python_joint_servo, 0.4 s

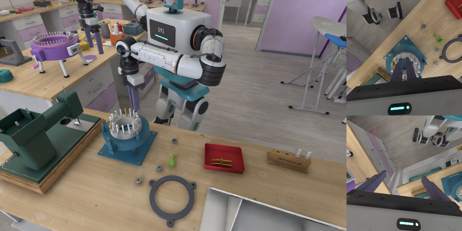R joints -16 126 25 114 -56 81 -146, 375 -332 303, 0 0 -100, 0 100 0, 128. L joints 91 42 -83 106 93 -97 61, 441 175 205, 0 0 -100, 5 100 0, 12. Torso joints 374. Base. Camera 744 759 685, -52 -57 -64, -75 66 2
right.servo_j([-0.278, 2.201, 0.442, 1.985, -0.977, 1.420, -2.544])
right.gripper.move(0.128)
left.servo_j([1.581, 0.735, -1.441, 1.853, 1.614, -1.698, 1.071])
left.gripper.move(0.012)
torso.move(0.374)
base.move(0.000, 0.000, 0.000)

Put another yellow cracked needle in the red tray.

right.servo_j([-0.283, 2.197, 0.439, 1.991, -0.984, 1.411, -2.542])
left.servo_j([1.573, 0.586, -1.447, 1.742, 1.595, -1.696, 1.861])
left.gripper.move(0.015)
torso.move(0.378)
